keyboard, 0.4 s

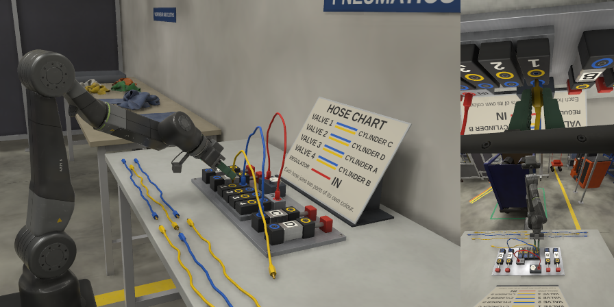R 7 459 1272, 67 69 28, -40 2 92, 14. Base. Camera 551, 0 30 95, 100 -2 0

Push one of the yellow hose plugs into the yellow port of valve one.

> a1 f12 x14
